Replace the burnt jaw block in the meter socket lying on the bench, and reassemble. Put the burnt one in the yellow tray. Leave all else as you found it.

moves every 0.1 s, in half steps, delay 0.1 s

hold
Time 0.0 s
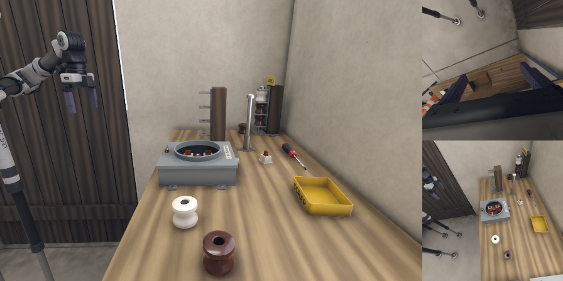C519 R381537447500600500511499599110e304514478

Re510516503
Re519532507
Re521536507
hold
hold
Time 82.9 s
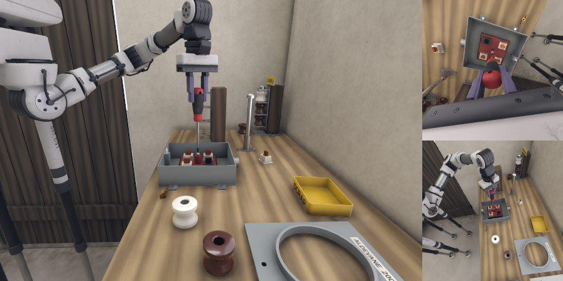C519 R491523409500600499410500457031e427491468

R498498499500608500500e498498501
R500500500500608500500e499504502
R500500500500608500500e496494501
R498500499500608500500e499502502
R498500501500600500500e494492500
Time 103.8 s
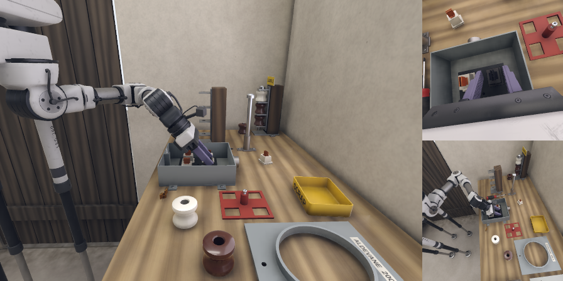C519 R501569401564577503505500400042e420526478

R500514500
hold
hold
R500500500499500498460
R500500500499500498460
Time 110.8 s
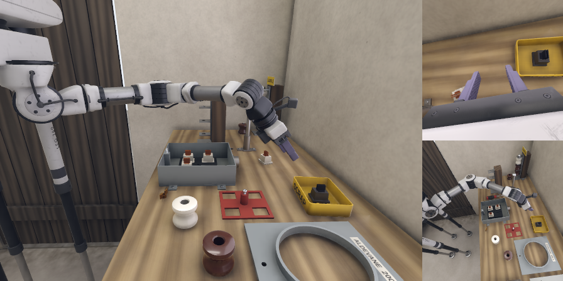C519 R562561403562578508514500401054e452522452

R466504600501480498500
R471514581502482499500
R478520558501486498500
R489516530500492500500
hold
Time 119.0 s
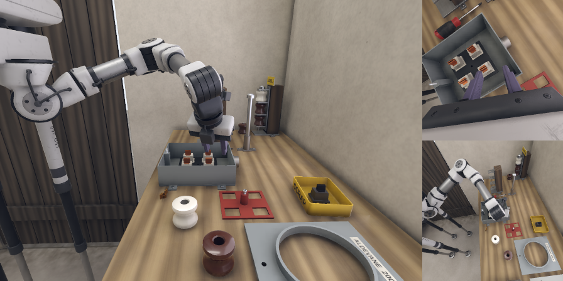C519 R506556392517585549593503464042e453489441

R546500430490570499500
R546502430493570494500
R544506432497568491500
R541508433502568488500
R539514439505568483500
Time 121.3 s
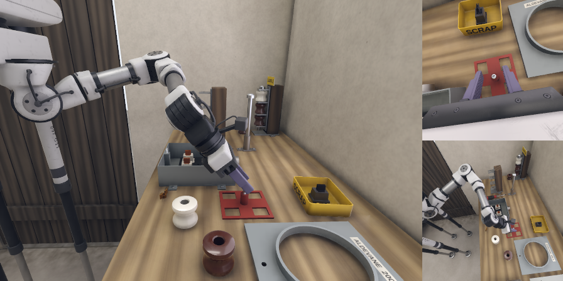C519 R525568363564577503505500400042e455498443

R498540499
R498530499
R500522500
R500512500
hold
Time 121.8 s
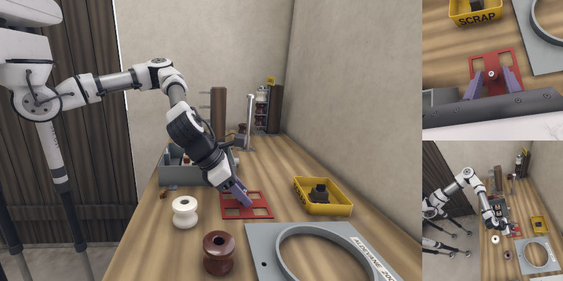C519 R525576364564577503505500400042e456504443

hold
R500500500500500500460
R500500500500500500460
R500500500500500500460
R500500500500500500464
hold
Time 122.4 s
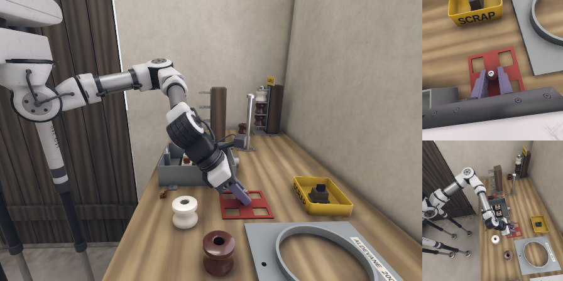C519 R524577364564577503505500400019e457504443

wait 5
R500472500
R500442500
R500420500
R499412502e480446504
R489408516e473462521
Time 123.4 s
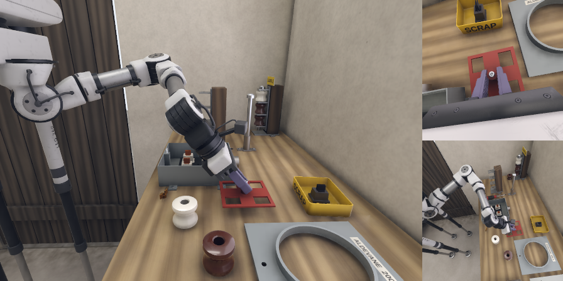C519 R524566363564577503505500400019e455499444

R478410533e464484543
R459434559e445486565
R445460579e428484574
R436480589e415490581
R435492591e407496579
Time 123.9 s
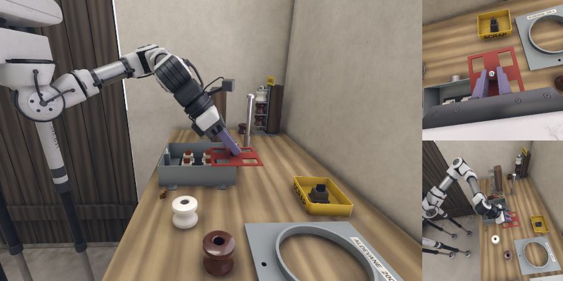C519 R516547375564577503505500400019e442492456

R435502591e400502574
R435510591
R436520589
R440532582
R457546560
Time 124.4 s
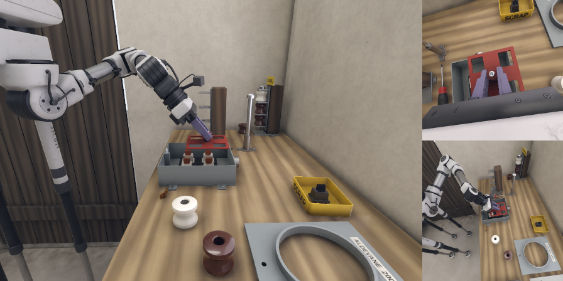C519 R499548400564577503505500400019e415494476

R476552532
R490536514
hold
hold
hold
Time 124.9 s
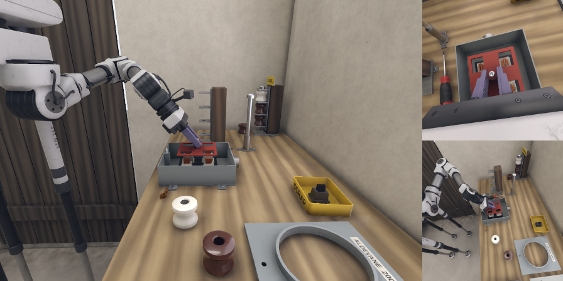C519 R492557409564577503505500400019e404500481

hold
R502508501
R504518501
R502532501
R500540500
R498534499
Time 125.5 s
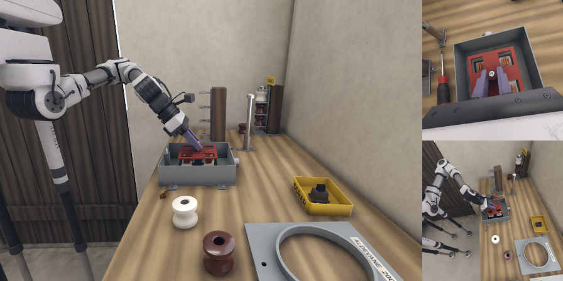C519 R493561409564577503505500400019e405502482

R500522500e503510503
R500516500e504504499
R500514500e504504499
R500514500
R500514500
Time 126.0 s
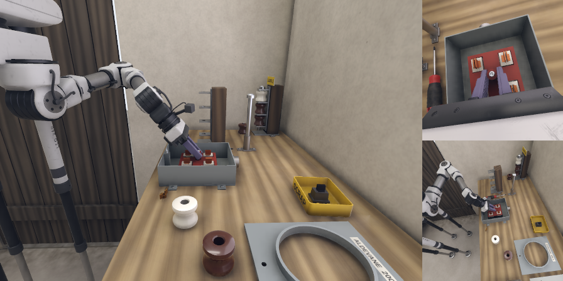C519 R493567409564577503505500400019e407506482

R498514499
R500512500
R500508500
hold
hold
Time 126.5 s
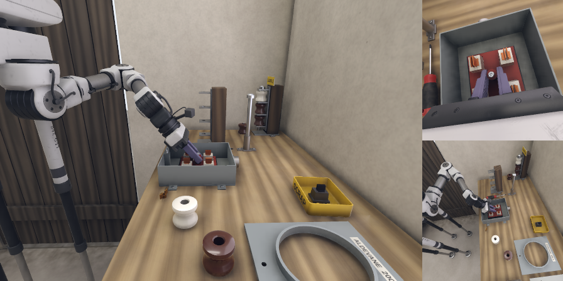C519 R493570409564577503505500400019e407508482

R500502500499500502510
R500502500499500502509
hold
hold
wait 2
R500486500
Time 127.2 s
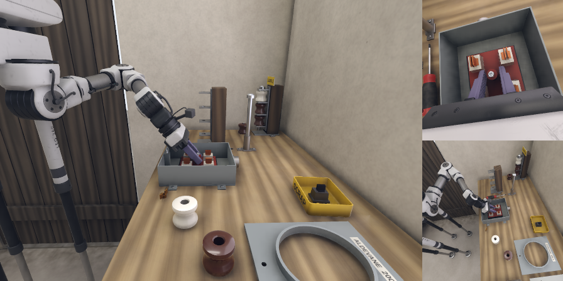C519 R493571409564577503505500400028e407508482

R500464500
R500450500
R500448500
R500462500
R500482500
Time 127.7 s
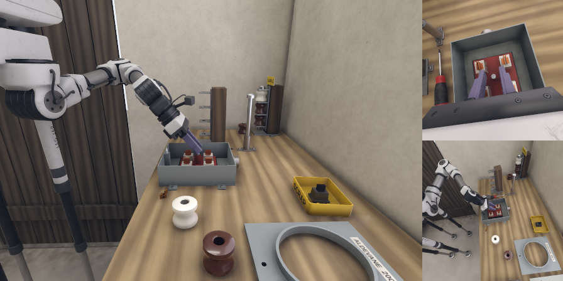C519 R492560409564577503505500400028e406503482

hold
hold
R494486527500498500524e467486505
R488472555499498502500
R482474582499496504500
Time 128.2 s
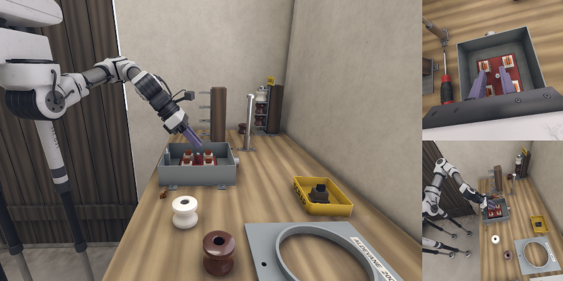C519 R492557413563577504506500400028e403500482

R479486598498496506500
R477498606498496506500
R474506607499496504500
R475516605501496504500e415514499
R478530596501496504500e432514496
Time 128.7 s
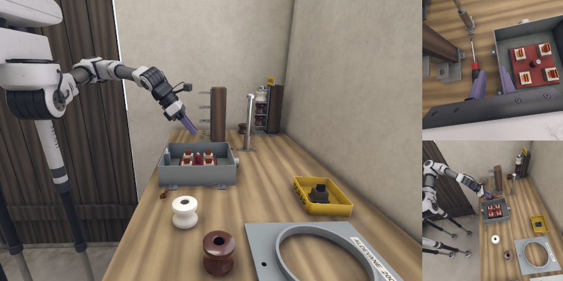C519 R485555440560580505509499400028e376501485

R484544568501496504500
R490550539501496504500
R495534515
hold
R500500500
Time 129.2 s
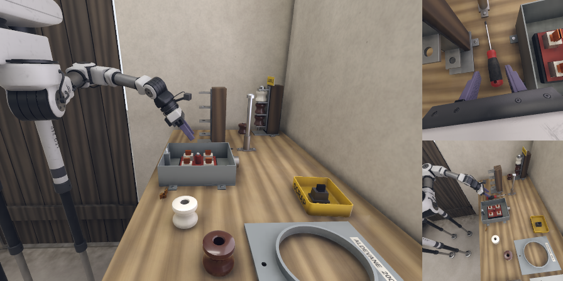C519 R482565453557582507512500401052e367506485

hold
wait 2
R501522498
R501546498
R501552498
R500546500498500499500
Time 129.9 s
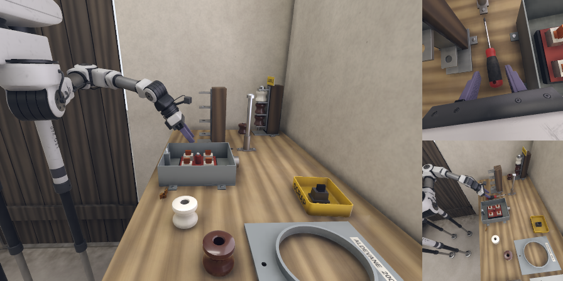C519 R483570452557582507512500401052e368509485

R500536500
R498526499
R498514499
hold
hold
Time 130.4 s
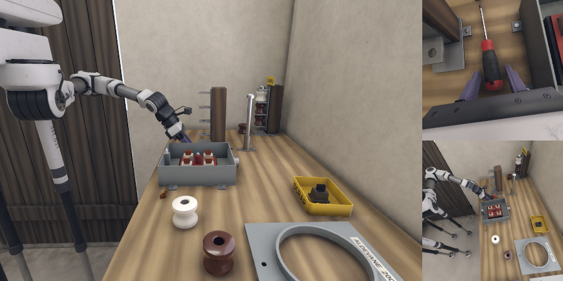C519 R482578452557582506512499401052e368515486

R502498501500500500460
R502498501500500500460
R500500500500500500460
hold
R500500500500500500460
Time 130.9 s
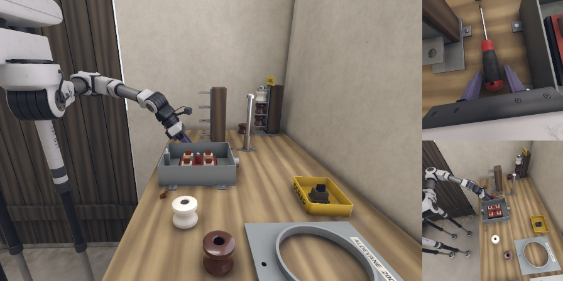C519 R482578452557582506512499401040e368515486

R500500500500500500467
hold
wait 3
R500472500
R496444499501500502500
R482430490501500511500
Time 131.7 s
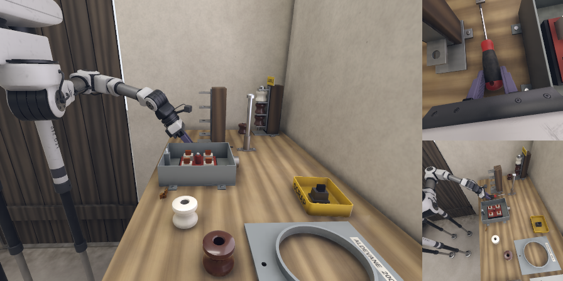C519 R482574452557582506512499401032e368514486

R467424484499500518500
R452418477499502525500
R444412471497502530500
R439410467496502534500e501444484
R439410467496502534500e509466490
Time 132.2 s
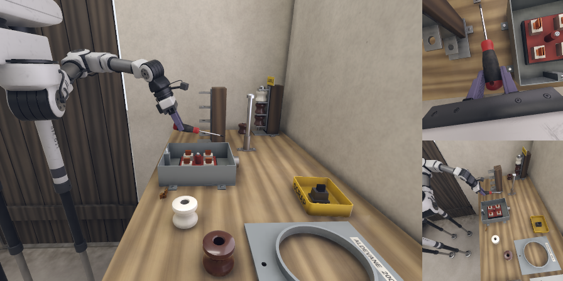C519 R471553447538592505511501401032e367494482

R437412466496504534500e518484497
R433414465498504535500e522484496
R427420464497502537500e518468489
R420428459497502537500e511460484
R414438453495502536500e518484495
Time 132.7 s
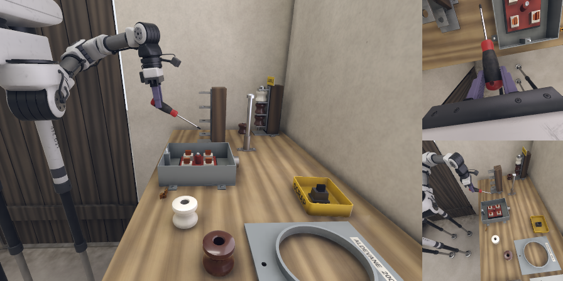C519 R455532438510599502508501400032e370487479

R408452452495502538500e514488496
R403476448495502538500e509492497
R408498445497502537500e506494500
R445532452497502530500e535510508
R488560465497502524500e559518512
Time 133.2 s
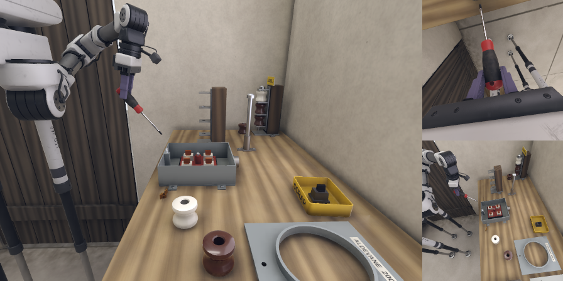C519 R429523423475597499505501400032e372483478

R522564482497500516500
R535550494
R525526499
hold
hold
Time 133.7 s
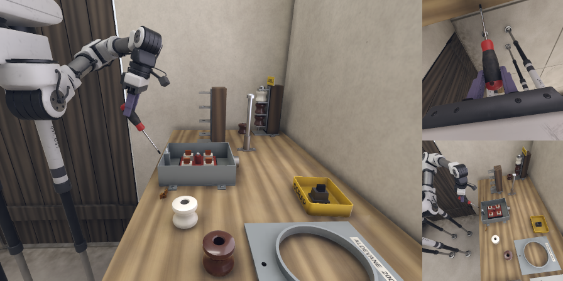C519 R434535420466594498505500400032e385486480

hold
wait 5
R521496500501500496507
R544492501500500492500
R556486502500500485500
R557480505502500480500
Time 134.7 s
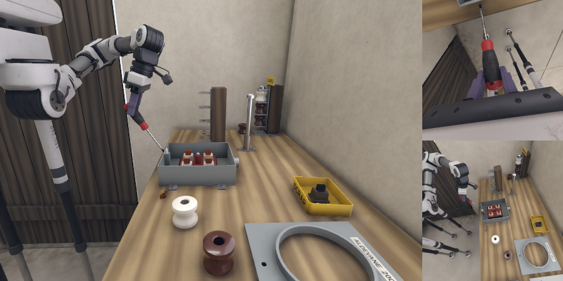C519 R438534420468595498505500400032e388486479

R558480503502500473500
R558482503501500475500
R558486503501500475500
R556490502501500477500
R549494502502500480500
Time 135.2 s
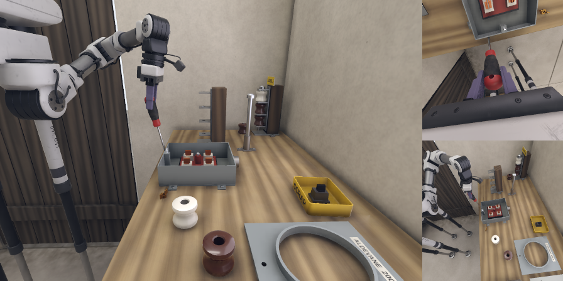C519 R453530421488599499505500400032e391485479

R541492504501500482500
R520472502
R504450499499496496500
R511444493501472498500e519488491
R527454487500446500507e543496490
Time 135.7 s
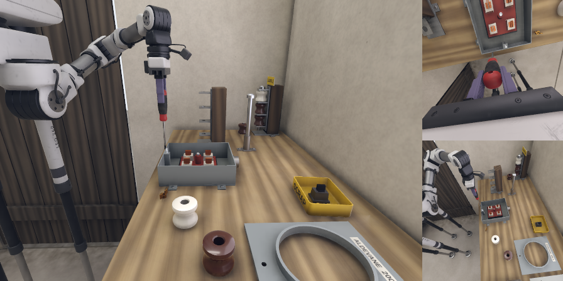C519 R461523421500600499506499400032e392483478

R541476483499424502500e547486483
R548492481501408502500e548484481
R548498479502402501500e551494482
R550498480501402498500e549496481
R552498480501402498500e550496480
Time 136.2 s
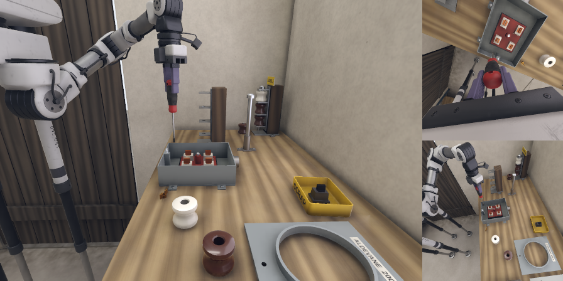C519 R472517416500600500570500429031e405480474

R550498480500402500500e551498478
R551500478500402500500e547492475
R550500480500402500500e547498475
R548498479500406500500e542492473
R543500482500416500500e528480471
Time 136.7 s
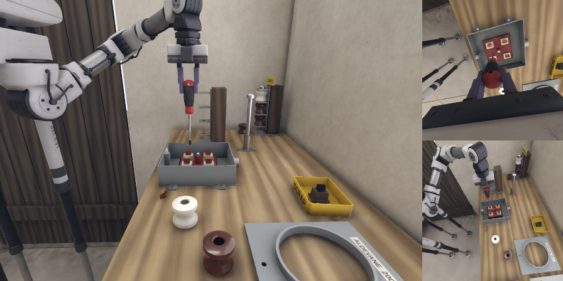C519 R485517411500600500599500512031e418479467

R526498489500448500500
hold
hold
R499500502500500500500
R500502500502500501490
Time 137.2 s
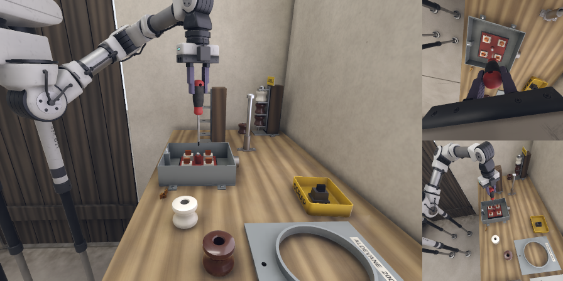C519 R491517408500600499587500550031e422476463

R498512501502496501500
R495520503500490500500
R497524503500488500500
R497520503500490500500
R498512501500494500500
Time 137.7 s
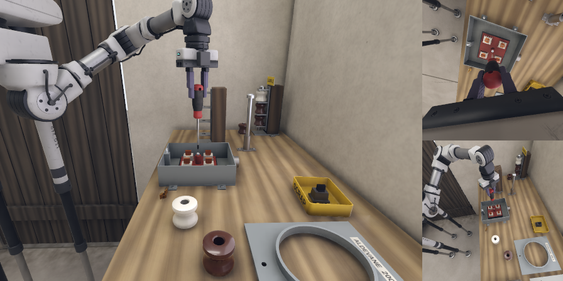C519 R491520409500600500584500555031e421477464

hold
hold
hold
R501502498
R502506499
R502512501
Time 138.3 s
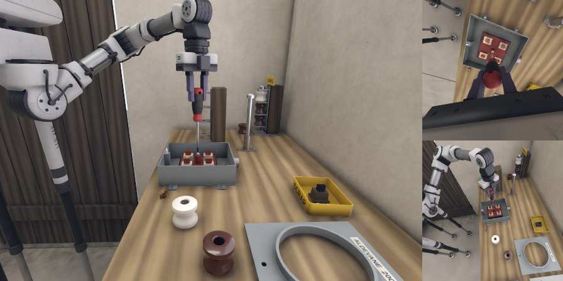C519 R491522409500600500582500557031e420477464

R500514500500508500500
R500510500500544500500
R500508500500584500500
R502508501499604502500
R500506500500608500500e523550513
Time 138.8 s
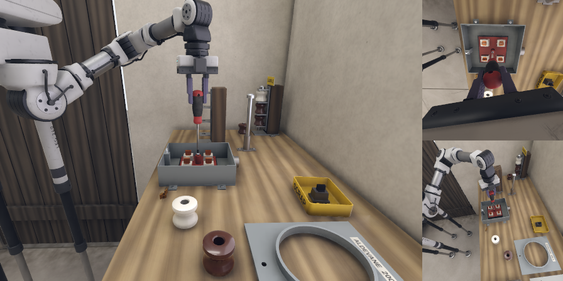C519 R491524409500600500598500519031e422481466

R500506500498608499500
R500506500498608499500
R500506500498608501500e509524505
R500506500498610499500e504510501
R500506500498610499500e499504502
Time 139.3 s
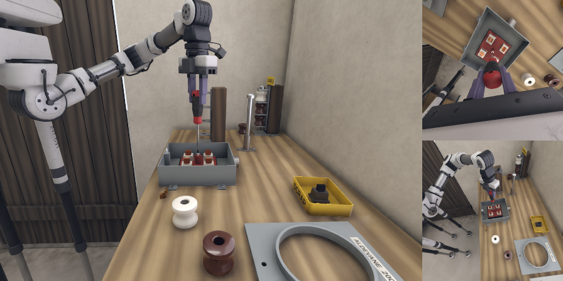C519 R491524409500600500569500428031e427491468

R502506501499608502500e502504501
R502506501499608502500e500500500
R500506500498608499500e499504502
R500506500498608499500e501508502
R500506500498608499500e499504502
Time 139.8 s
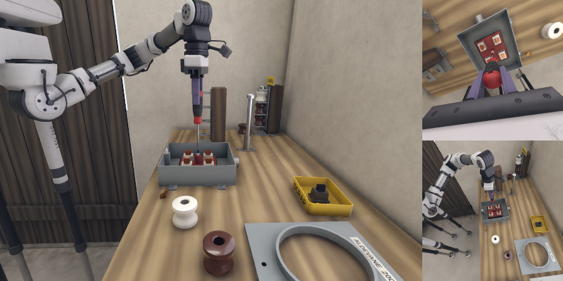C519 R491524409500600500477500403031e427491468

R502506501499608502500e502504501
R500506500499610502500e500500500
R500506500498610499500e499504502
R500506500498608499500e498498501
R502504501499608502500
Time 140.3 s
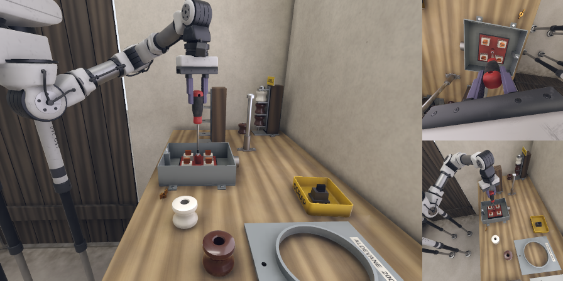C519 R491524409500600500405500468031e427491468

R502504501499608502500e500502500
R500504500498608501500e500502500
R498504499498608499500e496496501
R500504500498610499500e499504502
R500504500499610502500e498496499
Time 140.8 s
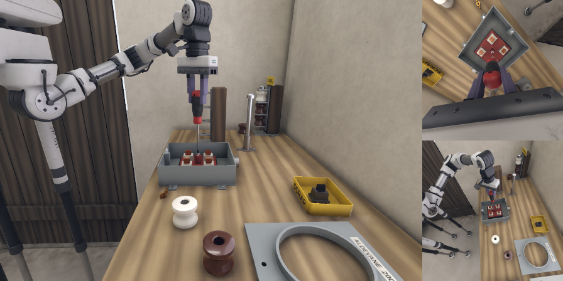C519 R491524409500600500421500562031e427491468

R501504498499608502500e502504501
R500504500500608500500e502504501
R500504500498608501500e502504501
R500504500498608501500
R500504500500610500500e512524502
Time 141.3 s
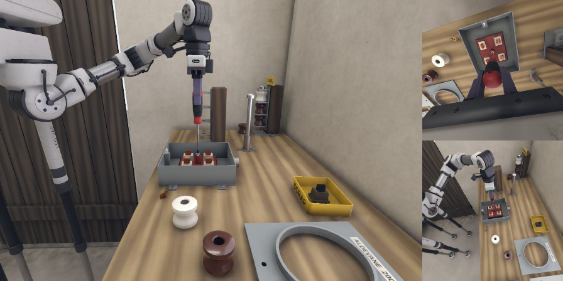C519 R491524409500600500509500600031e428492468

R500504500500602500500e502504501
R500504500500564500500
R500504500500524500500
hold
hold
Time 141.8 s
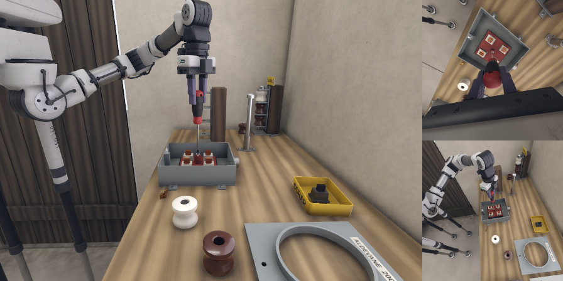C519 R491524409500600500563500577031e429494468

R500496500
R500488500500492500500
R500488500500456500500e489472495
R500494500500416500500e481460494
R499498502500396500500
R499498502500392500500
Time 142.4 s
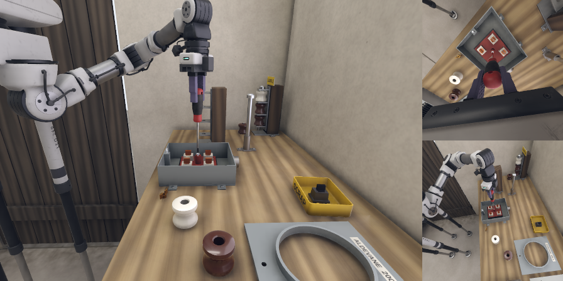C519 R491523409500600500536500593031e427489467

R500500500502392501500
R500500500502392501500e491480495
R500500500500392500500e496494499
R502500501500394500500e502502501
R500498500500394500500e503506503
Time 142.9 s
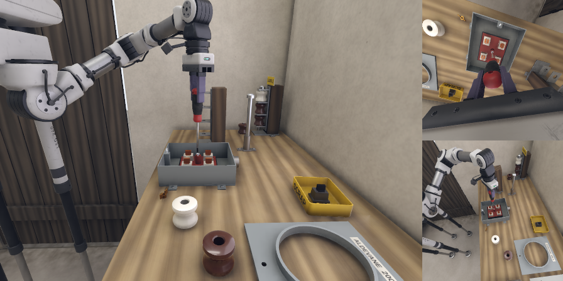C519 R491523409500600500440500580031e423482466

R500498500502392499500e499502502
R500500500502392501500e500500500
R500500500500392500500e498496499
R500500500500392500500e501506502
R498500499502392501500e498498499
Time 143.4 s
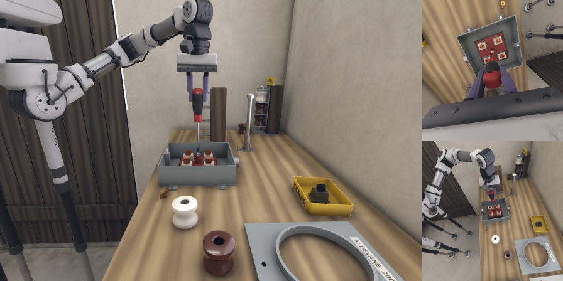C519 R491522409500600500400500493031e423482466

R500500500502392501500e500500500
R500498500502392499500e498498499
R500500500501392498500e499504502
R500500500500392500500e498496499
R500500500500392500500e500498500
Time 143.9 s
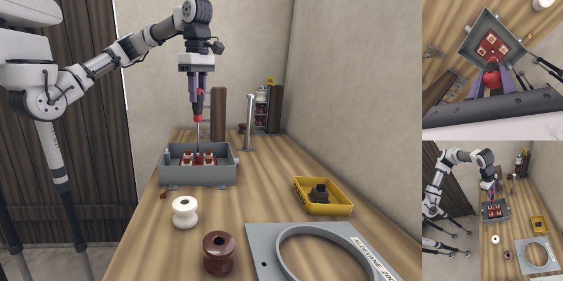C519 R491522409500600500452500412031e423482466

R500498500502392501500e502504501
R500500500502392501500e500500500
R500500500500392500500e500500500
R498498499501394498500e498496499
R500500500502400501500e504508501
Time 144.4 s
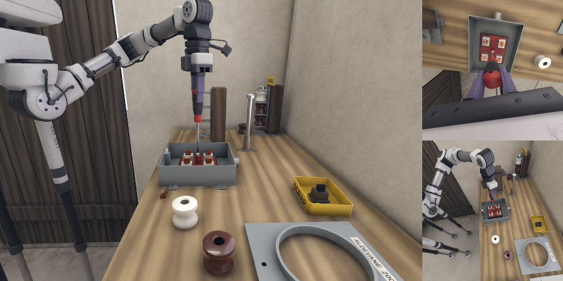C519 R491522409500600500549500413031e423482466

R500500500502436501500e508512502
hold
R500500500500496500500
hold
hold
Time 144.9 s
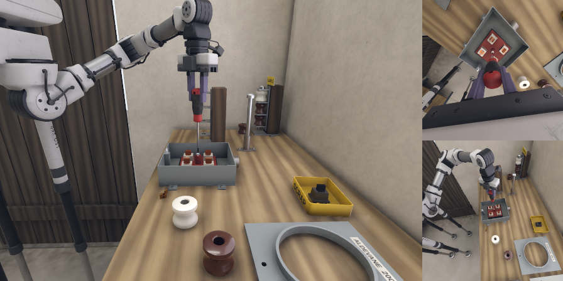C519 R491522409500600500584500445031e424484466

hold
R498504499
R498510499
R500514500500508500500
R502508501500544500500
R500506500500584500500
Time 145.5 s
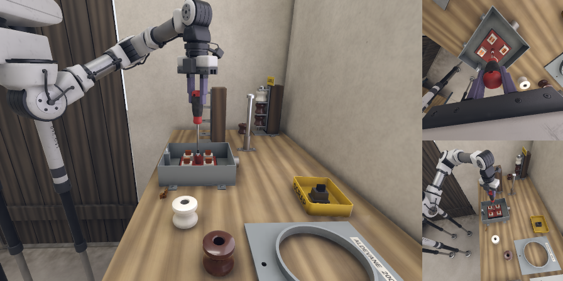C519 R491524409500600500583500444031e424485467

R500506500500604500500
R500506500498610501500e511526503
R502506501498610501500e506514502
R500506500498610499500e506514502
R500506500500610500500e501506502
